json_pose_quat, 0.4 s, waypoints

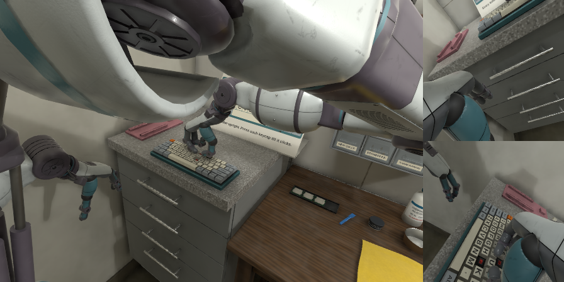R 501 -48 903, -4 -13 -99, 33 93 -13, 9, tips 24 37 133, 26 79 134, 9 54 92. L 292 200 782, 2 2 -100, -100 1 -2, 119, tips 22 14 152, 30 -130 154, 6 -130 154. Base. Camera -162 -305 1332, 84 28 -47, 35 -93 7
{"right": {"position": [0.501, -0.048, 0.903], "rotation": [0.010, -0.168, -0.983, 0.066], "gripper": 0.009, "thumb": [0.024, 0.037, 0.133], "index": [0.026, 0.079, 0.134], "middle": [0.009, 0.054, 0.092]}, "left": {"position": [0.292, 0.200, 0.782], "rotation": [0.013, -0.702, 0.712, 0.001], "gripper": 0.119, "thumb": [0.022, 0.014, 0.152], "index": [0.030, -0.130, 0.154], "middle": [0.006, -0.130, 0.154]}, "base": [0.000, 0.000, 0.000]}

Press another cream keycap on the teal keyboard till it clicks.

{"right": {"position": [0.499, -0.050, 0.900], "rotation": [0.010, -0.168, -0.983, 0.069], "gripper": 0.011, "index": [0.026, 0.079, 0.135], "middle": [0.009, 0.055, 0.092]}, "left": {"thumb": [0.021, 0.014, 0.152]}}
